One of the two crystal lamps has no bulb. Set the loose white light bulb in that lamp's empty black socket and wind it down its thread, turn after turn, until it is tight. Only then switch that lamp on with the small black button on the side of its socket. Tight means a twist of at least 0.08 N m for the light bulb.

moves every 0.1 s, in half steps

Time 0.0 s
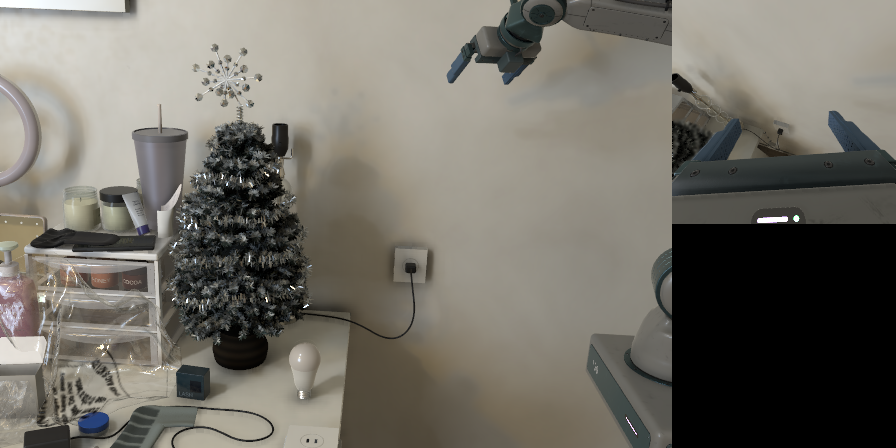C516 R570524589474562573595502532110e668508526

hold
R498502499
R493508501500498500500
R480518503498496499500
R464532503496494500500
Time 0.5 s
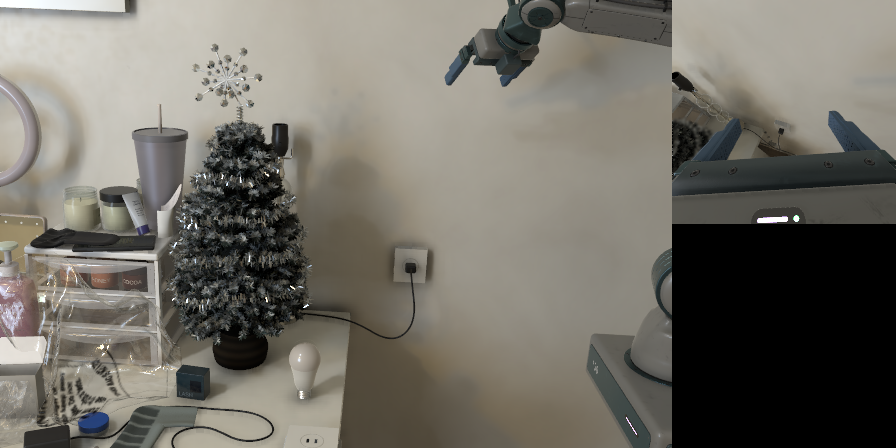C516 R569525589473563573594502533110e667508526

R449546502494492499500
R437560498494490499500e462498523
R429574493492488498500e456498526
R416586486492484498500e447500521
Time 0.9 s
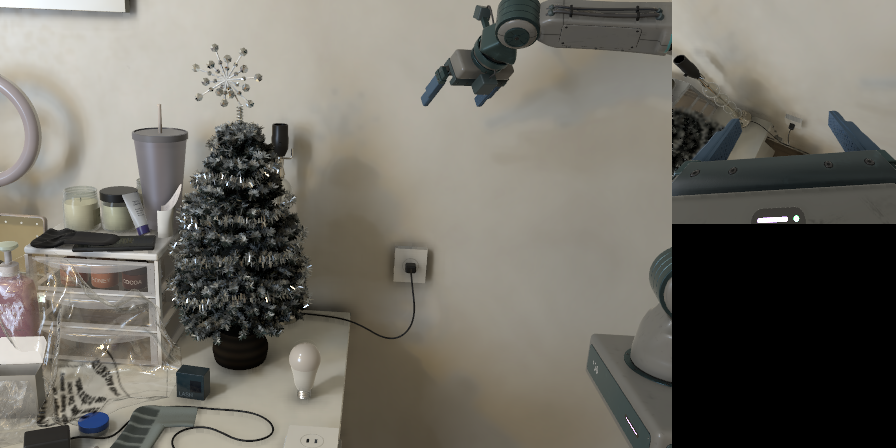C516 R556537589469566568592503540110e659508530

R411598479492484498500
R408612468492482498500
R408622459492482498500
R410630448493480496500e418510492
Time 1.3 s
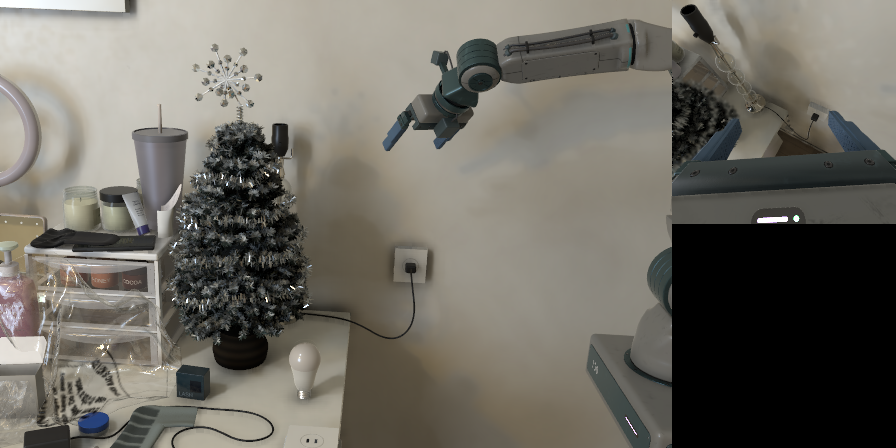C516 R537559583462571560586503550110e645509533

R415634438493480496500e413516475
R420636425495478497500e413520459
R432638420497478496500e418526450
R446628420499480497500e425530441
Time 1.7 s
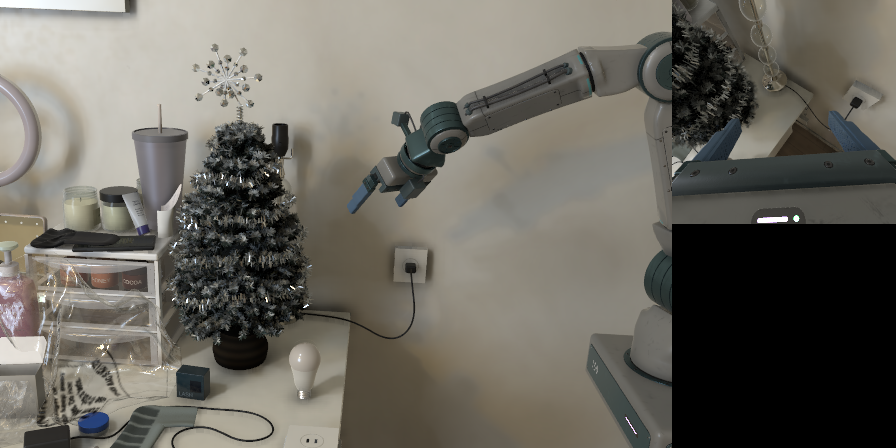C516 R521587569456574552578503562110e627513526

R456622417501480498500e432534429
R464612416502480501500e442538418
R473598419504478502500e455540412
R483584422505478503500e466542408
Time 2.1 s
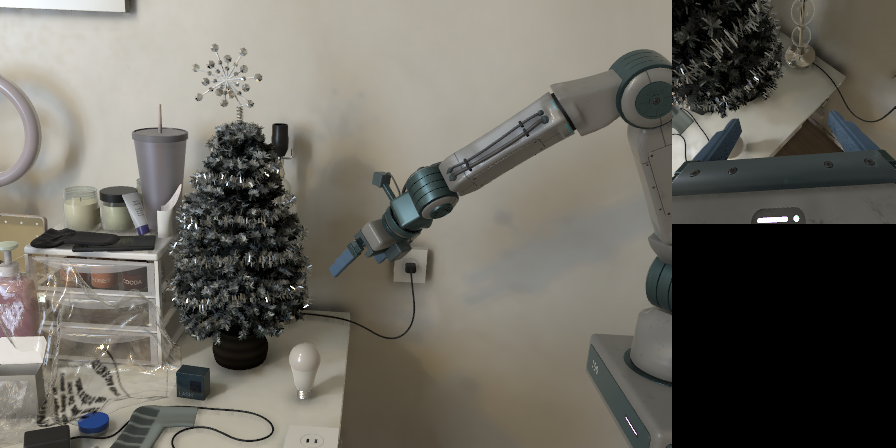C516 R513610552450573546569502573110e615520509

R488570425507480504500e478544406
R491558429506480506500e487546406
R494544435505480507500
R496530441505482507500
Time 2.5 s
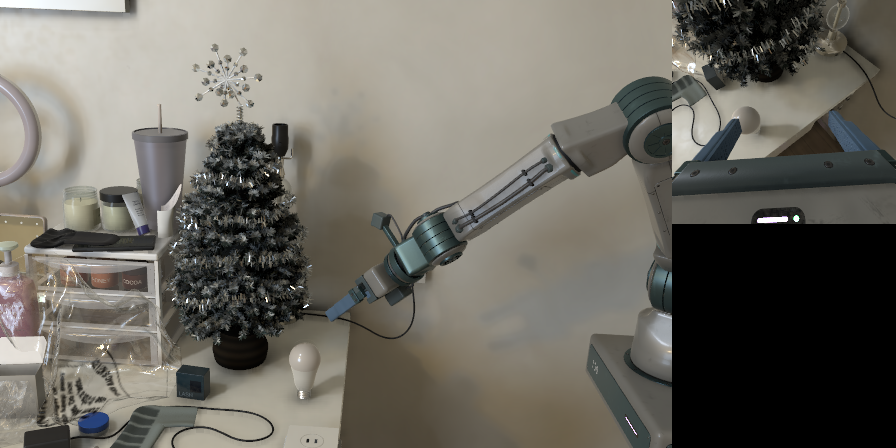C516 R511623538441569541557501582110e612529491

R498522444507484508500
R498514449507484508500
R500508454505486507500
R500502463503488506500
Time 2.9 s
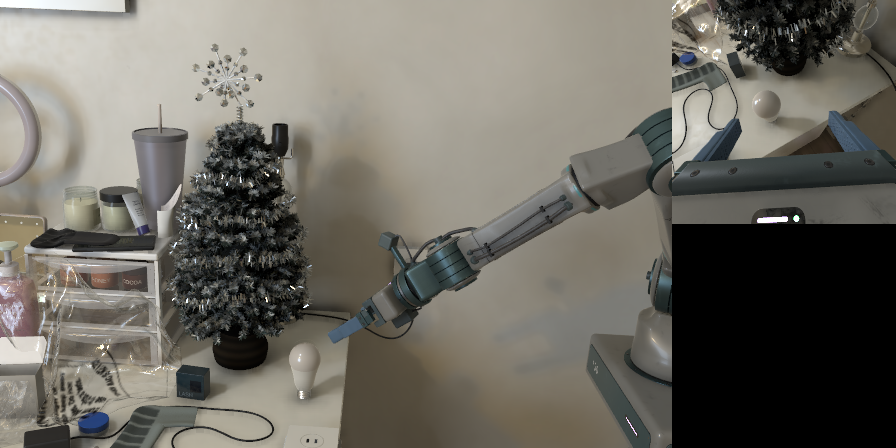C516 R510626527433564537548500588110e615537476

R500502470502490505500
R500500479503492504500
R500498488
R500500496
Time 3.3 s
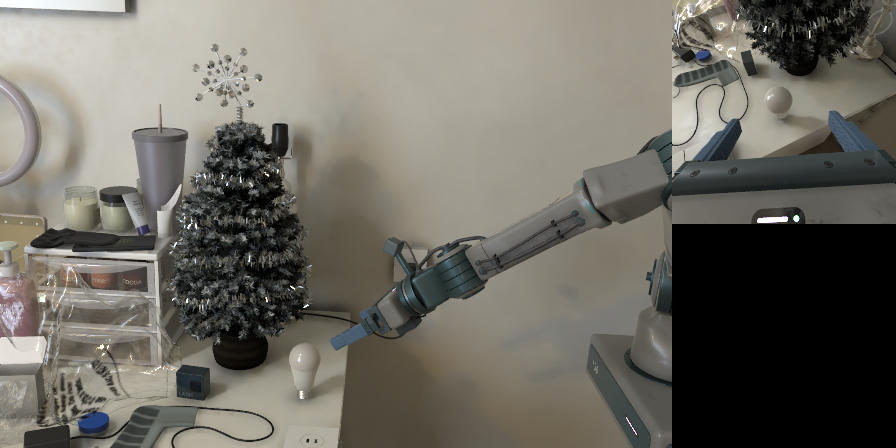C516 R510626522429562534543500590110e618540471

hold
hold
hold
R471528507500500500478
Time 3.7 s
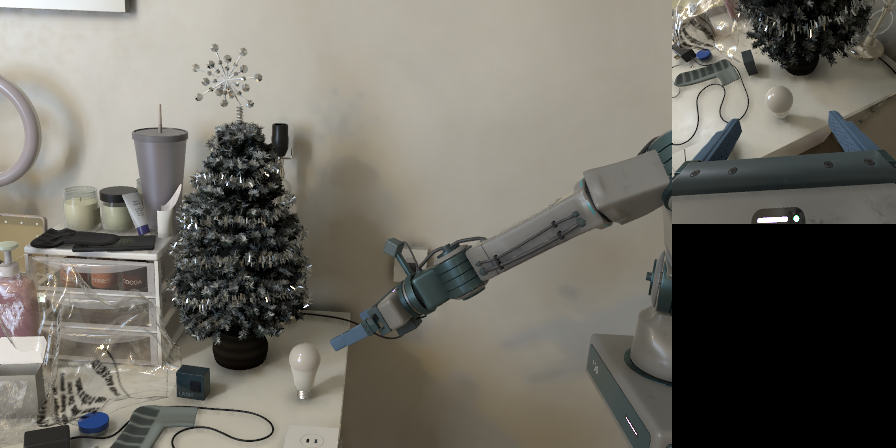C516 R510626522429562534543500590109e618540471

R444556515
R429572521
R437564520
R448552520
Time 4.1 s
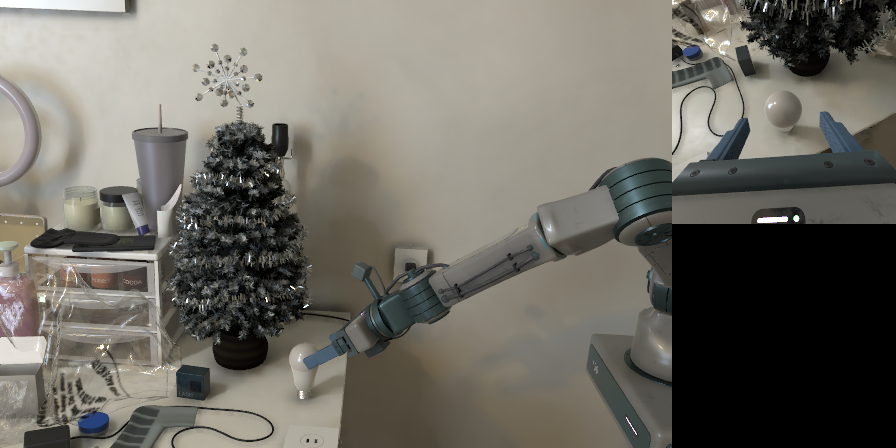C516 R497639526429562534543499590088e604552470

R455542519
R465530518
R473522512
R485512507
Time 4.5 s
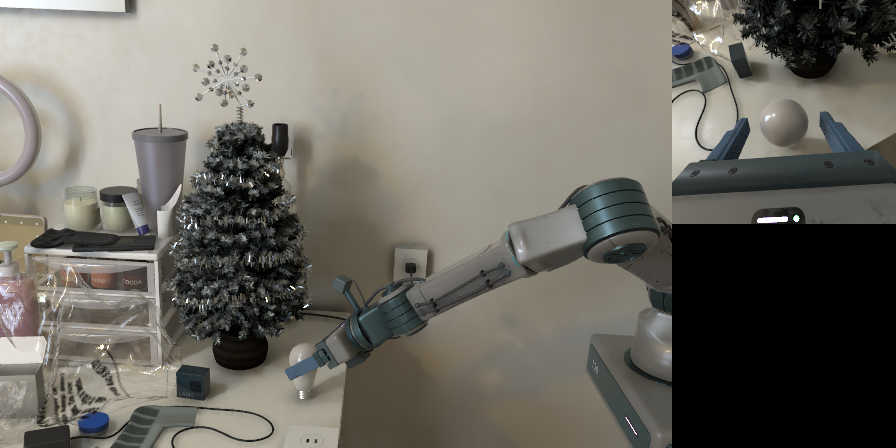C516 R490646529429562534543499590088e595560473

R494504503
hold
hold
R502500501500500500496
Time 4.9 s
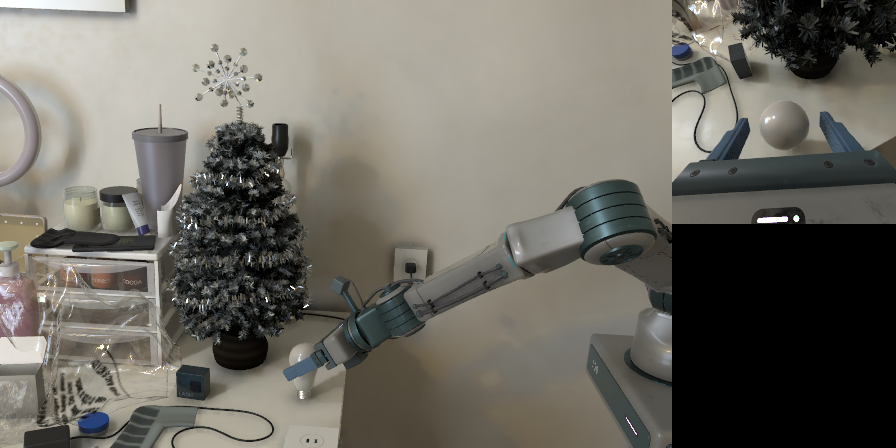C516 R489646529429562534543500590086e594560473

hold
R500500500500500500496
hold
R500500500500500500496
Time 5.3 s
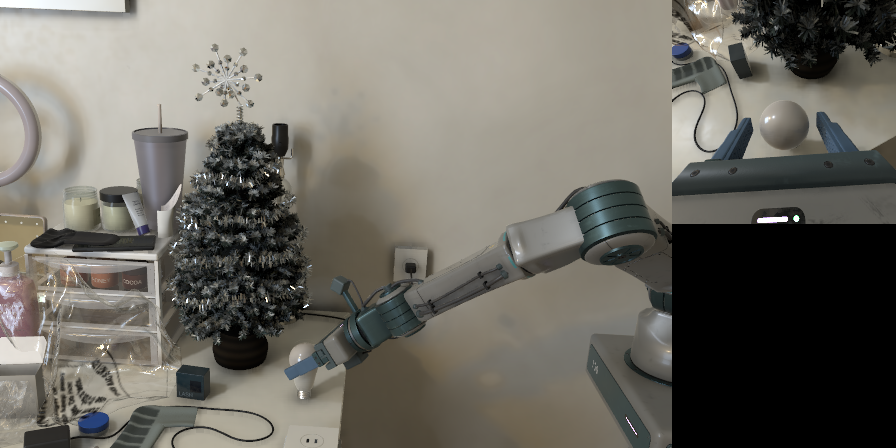C516 R490646529429562534543500590076e594560473

hold
R500498500500500500496
hold
R500500500499500502496
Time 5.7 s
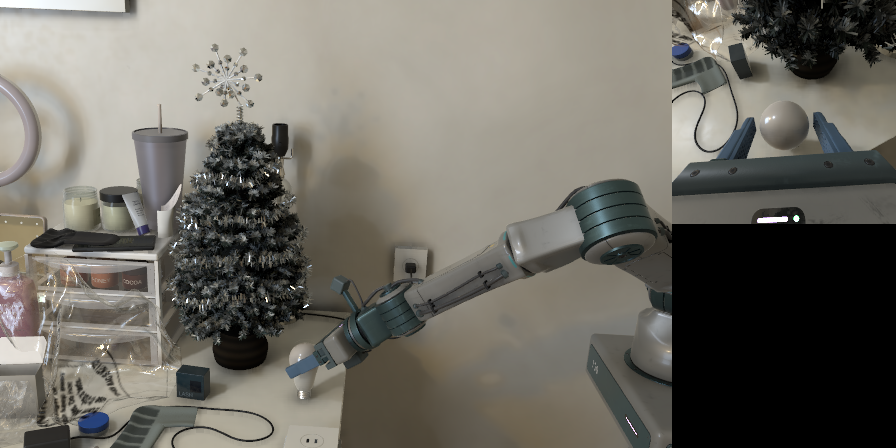C516 R490646529429562534543500590072e595560473

hold
R500500500500500500496
hold
R500500500500500500496
